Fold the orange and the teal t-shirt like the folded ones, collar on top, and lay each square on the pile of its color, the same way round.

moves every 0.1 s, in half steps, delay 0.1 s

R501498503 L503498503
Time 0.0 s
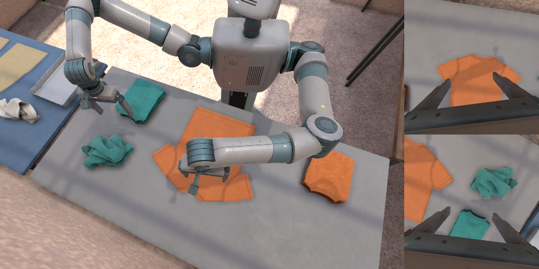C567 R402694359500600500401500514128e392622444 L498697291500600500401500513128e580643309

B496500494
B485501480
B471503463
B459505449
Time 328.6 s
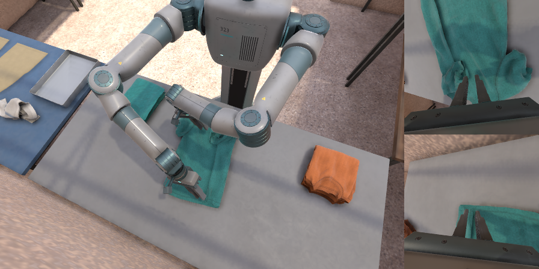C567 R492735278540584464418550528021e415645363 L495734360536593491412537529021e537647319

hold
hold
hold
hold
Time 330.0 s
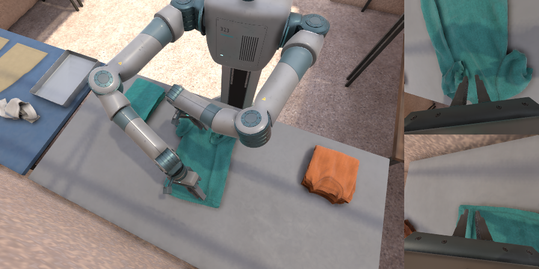C567 R492735278540584464418551527021e415646363 L495734360536593491412537529021e537647319

R465472511509498516506e506460496 L469474511504500512506e498484499
R444458517513498523500 L453462516505500516500
R434458522515498526503 L445458520506500519503
R427462522516498527500 L441464520506500519500
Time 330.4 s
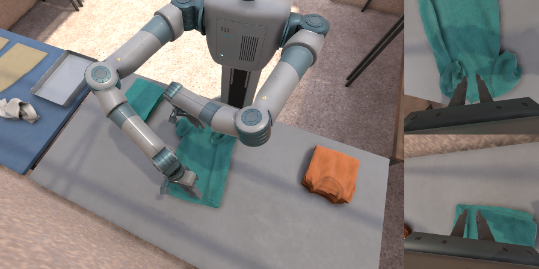C567 R485730280532590469414541529030e414638363 L489730362530595494410530530030e536644319

R429468523517498525500 L443472519506500519500
R434480520515498524500 L448482516504500518500
R441488520514498521500 L455490515505500516500
R446494518513498519500e508484496 L460494514506500515500
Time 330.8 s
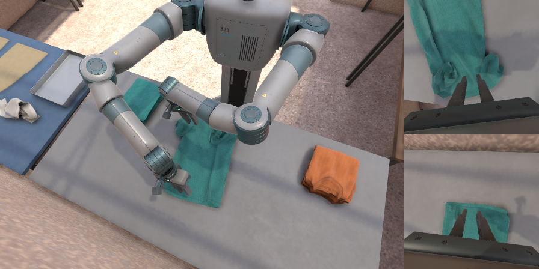C567 R474727283520595477409527531030e414632364 L480726364520598497407520531030e535643320

R451496515511498518500e510482495 L462496513504500514500
R454498516511498518500 L464498513504500514500
R457498515511498518500 L466498512504500514500
R461498515511498518500 L472498509504500514500
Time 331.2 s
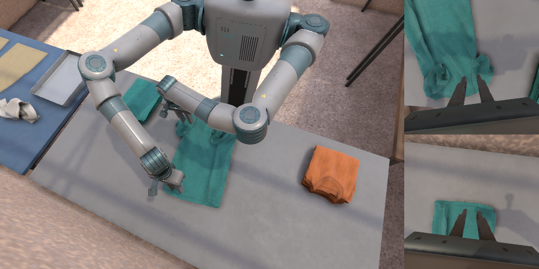C567 R466726285511598483406516531030e415629364 L474726366514599499406513531030e534644321

R466498512511498516500 L476498509504500512500
R478498509508498513500 L485500506503500509500
hold
hold
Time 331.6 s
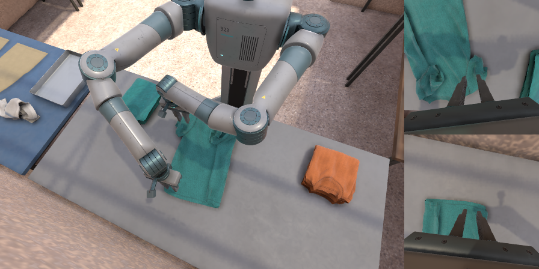C567 R461726286504599488405508531030e417628363 L471726367508600501405507532030e535645320

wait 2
R501498503
L506498500
L532498492
L561500482499502502503
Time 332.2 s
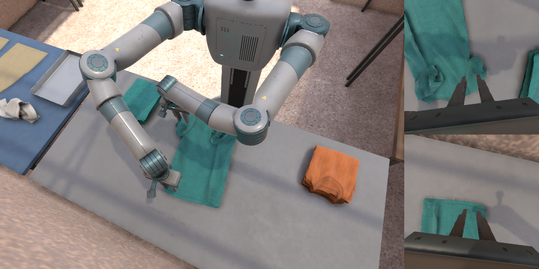C567 R461726286503599488405507531030e417628363 L471726367508600501405507532030e536645320

L584500475501504503500
L594502472501506503500e583494454
L593504474
L589506475502506501503
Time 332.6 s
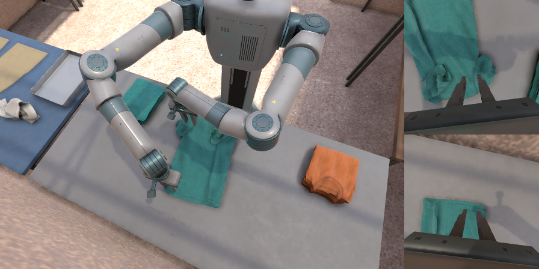C567 R461726286503599488405507531030e417628363 L483727363506600501406505534033e548644313

L584506475502506501500
L582506475
L580510476500504500500
L580512476500504500500
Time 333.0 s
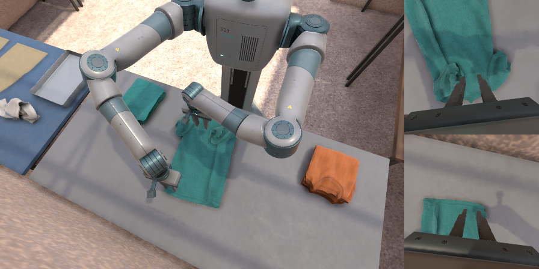C567 R461726286503599488405507531030e417628363 L496728359505600502407504536036e561645308

L577516477
L573518478499504502500
L563520481
L549522485
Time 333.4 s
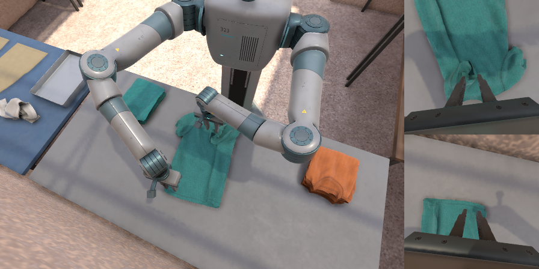C567 R461726286503599488405507531030e417628363 L508731355505600501408504538036e572647305

L533524490502502501500
L519524494
L511524497
L506522500
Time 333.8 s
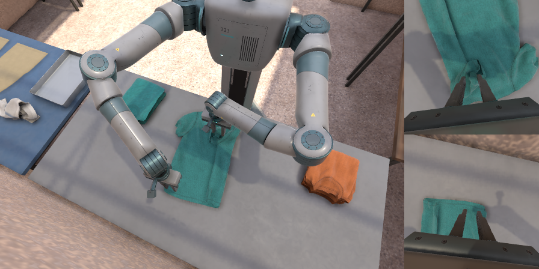C567 R461726286503599488405507531030e417628363 L513734353504600502408503539036e577649304

L504516501
L502508501
hold
hold
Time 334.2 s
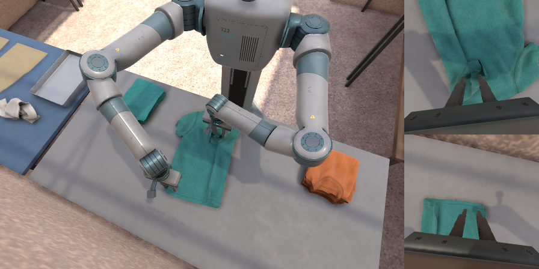C567 R461726286503599488405507531030e417628363 L513737353504600502408503539036e578651304

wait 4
L499498502
hold
hold
L501506503
L501514503498500499497
L501522504
L499524504500500500497
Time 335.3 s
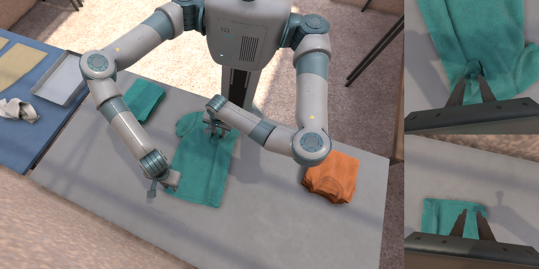C567 R461726286503599488405507531030e417628363 L513738353505600502408503539033e577652304

L499526504
L499524504e499516502
L501518503e499510502
Le497500501
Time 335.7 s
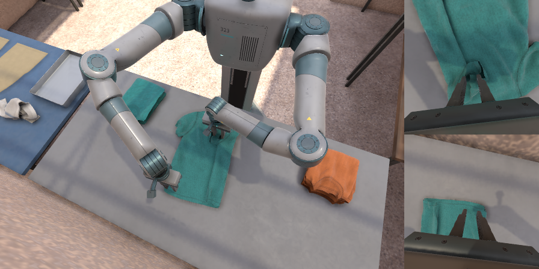C567 R461726286503599488405507531030e417628363 L513743353505600502408503539032e576655304

hold
L501500503500500500490
L501498503500500500490
hold
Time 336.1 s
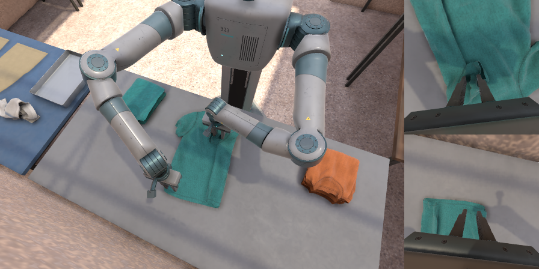C567 R461726286503599488405507531030e417628363 L513743353505600502408503539022e576655304

L499498502498500499503
L499498502498500499496
hold
hold
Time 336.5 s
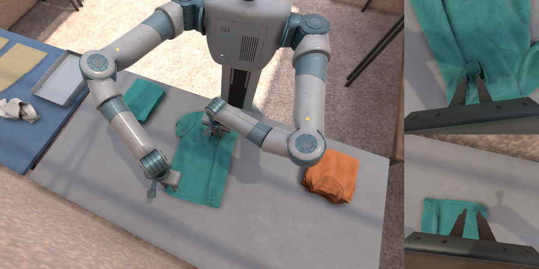C567 R461726286503599488405507531030e417628363 L512743353505600502408504539018e575654305

hold
L502498501500500500493
hold
hold
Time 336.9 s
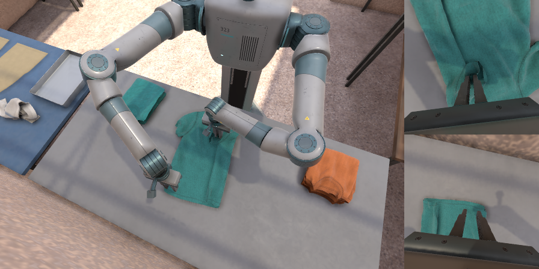C567 R461726286503599488405507531030e417628363 L512743353505600502408504539011e575654305

hold
L499498502499500502496
hold
L501498503500500500495
L501500503
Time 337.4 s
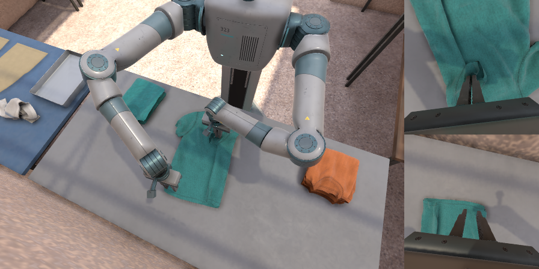C567 R461726286503599488405507531030e417628363 L512743353504600502408503539003e575654305

hold
hold
hold
hold
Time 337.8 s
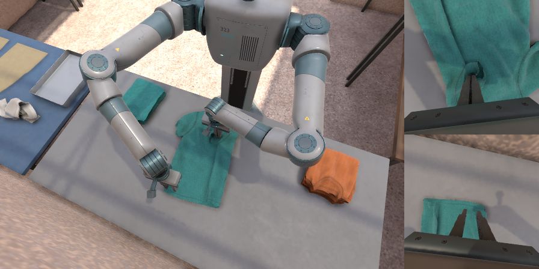C567 R461726286503599488405507531030e417628363 L512743353505600502408504539003e575655305

L501498503
L499492504
L498486506
L496480507
L495478509
L495478509
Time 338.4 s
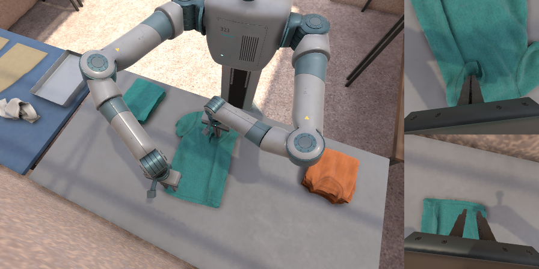C567 R461726286503599488405507531030e417628363 L512741354505600502408504539003e574653305

L495480509
L497480509
L497480509
hold
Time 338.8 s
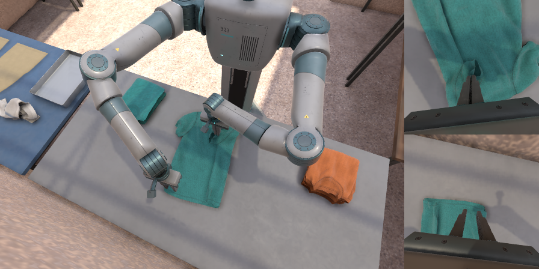C567 R461726286503599488405507531030e417628363 L511738355505600502408504539003e573651305

L499490504
hold
hold
hold
L498492506501506498500
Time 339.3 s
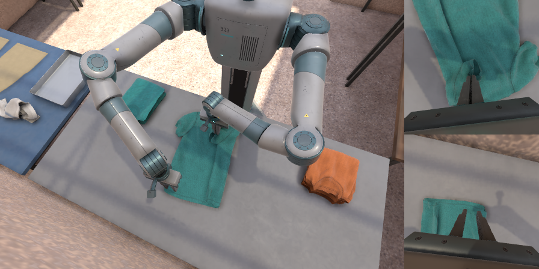C567 R461726286503599488405507531030e417628363 L510737356505600502408504539003e573651305

L494486511499512496500
L489482515500516494500
L489484515499518491500
L488486517499520491500
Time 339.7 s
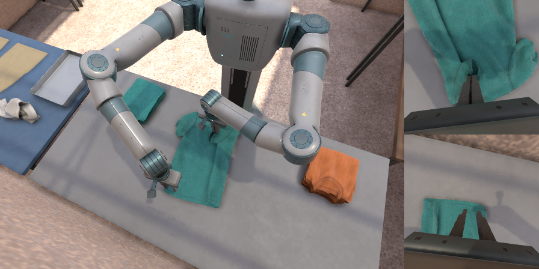C567 R461726286503599488405507531030e417628363 L509735357508600501411507546003e568649306

L489490515499520491500
L489492515499520491500
L489494515499520491500
L489496515499518491500
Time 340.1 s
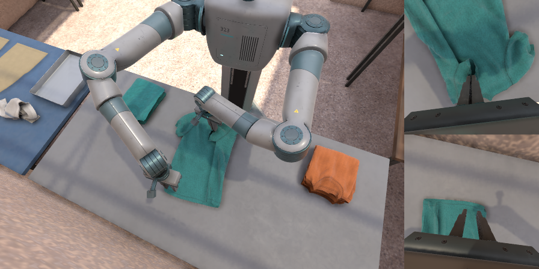C567 R461726286503599488405507531030e417628363 L507734359513599499417511555003e561647308

L491498516499518491500
L491502516500516494500
L489506515500516494500
L489510515500516494500
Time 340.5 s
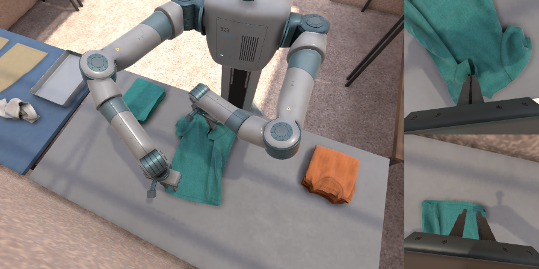C567 R461726286503599488405507531030e417628363 L505734362517598498423515562003e555647310

L489514515498516493500
L491516516498516493500
L491518516498516493500
L491522514500516494500
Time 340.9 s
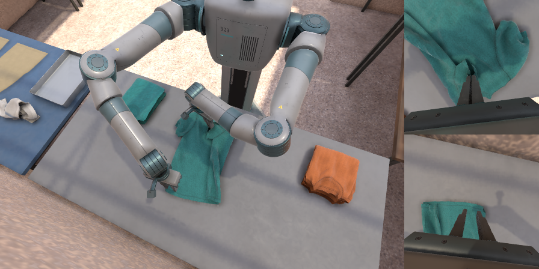C567 R461726286503599488405507531030e417628363 L503737364521598495430518569003e549649312

L491524514500516494500
L494518511
hold
hold
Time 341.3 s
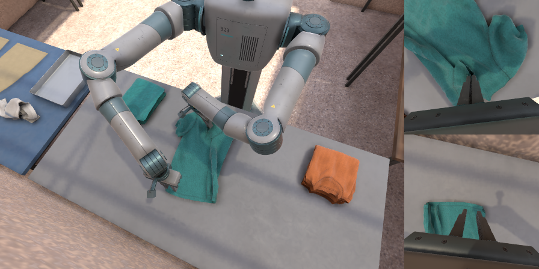C567 R461726286503599488405507531030e417628363 L501740365523597494435520573003e545651314

hold
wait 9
R534498494500498500500
R565500490500494500497
R589502485500490500500e558508458
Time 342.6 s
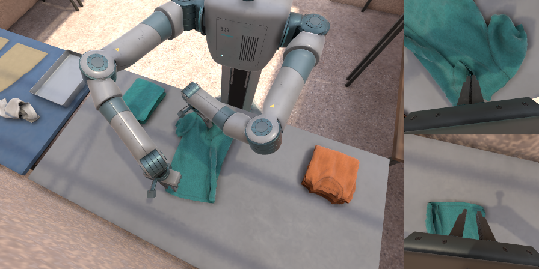C567 R462726286504599488405507531028e419628361 L501740366523597494435520573003e545651315

R594504485499488502500e563508458
R591506486499488502500e567506457
R585508486499488502500
R578510488499488502500
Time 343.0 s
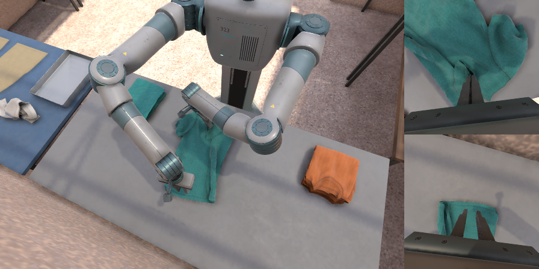C567 R477727283503599488403506525027e429629355 L502740365523597494435520573003e545651315

R571512490499488502497
R564512492
R559514492500494500500
R555518493500494500500
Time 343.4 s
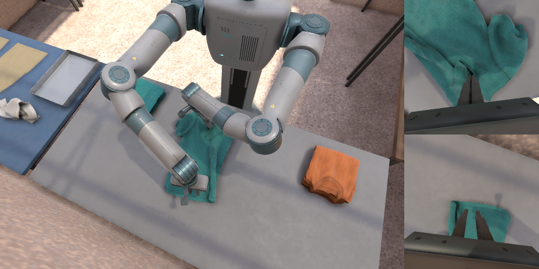C567 R488730282503599488402505519024e436631351 L502740365523597494435520573003e545651315

R552522494
R544524496500496500500
R535524497500496500500
R523526499
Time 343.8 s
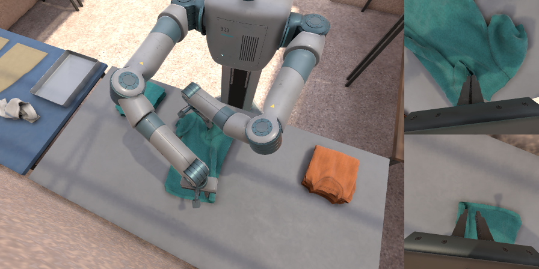C567 R495733280504599489402505517024e442634348 L502740365523597494435520573003e545651315

R515526501e520520490
R508526501
R504526501
R504520501
